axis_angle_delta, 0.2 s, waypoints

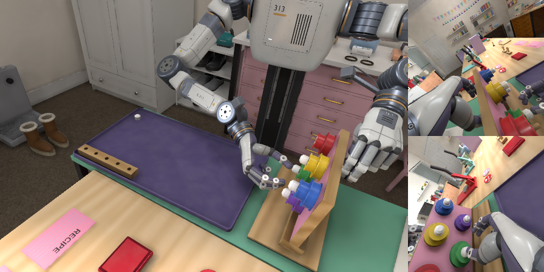R 571 122 77, 8 99 -9, 90 -11 -42, 33, tips 16 22 124, 23 70 126, 6 70 126, -10 40 66, -21 39 60. L 588 239 162, 28 -15 -95, -96 4 -29, 46, tips 15 -16 124, 23 -77 125, 7 -77 125, -10 -40 66, -21 -39 59. Base. Camera 1085 122 535, -73 -31 -60, -43 90 6

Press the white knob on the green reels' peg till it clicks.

right position: 0.0 1.0 -0.1; rotation: -0.94 0.12 -0.33 0.2; gripper: 3.1; thumb: -0.2 0.2 0.0; index: 0.0 0.0 0.0; middle: 0.0 0.0 0.0; ring: 0.0 0.0 0.0; little: 0.0 0.0 0.0
left position: 0.0 0.0 0.0; rotation: -0.28 -0.22 -0.93 0.2; gripper: 4.6; thumb: 0.0 0.1 0.0; index: 0.1 -0.1 0.0; middle: 0.0 0.0 0.0; ring: 0.0 0.0 0.0; little: 0.0 0.0 -0.1
base: 0.0 0.0 0.0
